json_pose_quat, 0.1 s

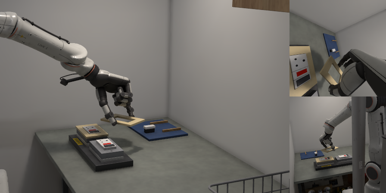R 612 200 983, 30 -39 -87, 82 58 2, 53, tips 21 16 177, 21 117 178, 9 64 89, -14 61 79, -31 60 72. Camera 165 -1480 1485, 29 93 -24, 95 -30 1
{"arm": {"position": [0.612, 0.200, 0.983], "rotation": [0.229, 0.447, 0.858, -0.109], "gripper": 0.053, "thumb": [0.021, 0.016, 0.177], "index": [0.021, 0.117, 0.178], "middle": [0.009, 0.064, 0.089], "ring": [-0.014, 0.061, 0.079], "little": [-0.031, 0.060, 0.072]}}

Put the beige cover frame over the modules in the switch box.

{"arm": {"position": [0.585, 0.165, 0.983], "rotation": [0.217, 0.516, 0.818, -0.131], "gripper": 0.038, "thumb": [0.023, 0.043, 0.174], "index": [0.023, 0.091, 0.175]}}
